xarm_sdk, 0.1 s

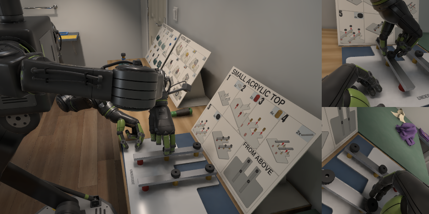R 437 -201 61, 0 1 -100, -3 -100 -1, 29, tips 16 26 124, 24 68 125, 7 71 125, -10 43 56, -22 42 51. L 329 -122 28, 0 -71 -70, -100 1 0, 20, tips 15 -29 124, 24 -64 125, 6 -65 125, -10 -40 67, -21 -39 60. Base. Camera 279 -810 544, 20 86 -47, 97 -22 0
right.set_servo_cartesian([436.8, -201.2, 61.3, -179.5, 0.0, -1.8])
right.set_gripper_position(253)
right.move_thumb(15.6, 26.0, 124.1)
right.move_index(24.2, 68.4, 125.0)
right.move_middle(6.6, 70.7, 125.4)
right.move_ring(-10.0, 42.9, 55.9)
right.move_little(-22.0, 42.1, 50.7)
left.set_servo_cartesian([329.2, -121.7, 27.9, -179.7, -45.2, -90.8])
left.set_gripper_position(180)
left.move_thumb(15.2, -29.2, 124.2)
left.move_index(23.7, -64.2, 125.4)
left.move_middle(6.4, -64.9, 125.4)
left.move_ring(-9.7, -40.0, 66.5)
left.move_little(-20.7, -38.9, 59.7)
base.move(0.0, 0.0, 0.0)

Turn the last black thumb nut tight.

right.set_servo_cartesian([437.5, -201.4, 60.8, -179.4, 0.0, -0.8])
right.set_gripper_position(267)
right.move_thumb(15.5, 24.8, 124.2)
right.move_index(24.5, 67.8, 124.8)
right.move_middle(6.6, 70.3, 125.3)
right.move_ring(-10.0, 40.9, 58.4)
right.move_little(-21.5, 40.1, 52.7)
left.set_servo_cartesian([329.5, -120.3, 22.4, -180.6, -44.7, -90.1])
left.set_gripper_position(193)
left.move_thumb(15.2, -29.1, 123.8)
left.move_index(23.8, -63.8, 125.1)
left.move_middle(6.1, -68.6, 127.3)
left.move_ring(-9.9, -40.1, 65.9)
left.move_little(-21.2, -39.0, 59.8)
base.move(0.1, -0.1, 0.0)
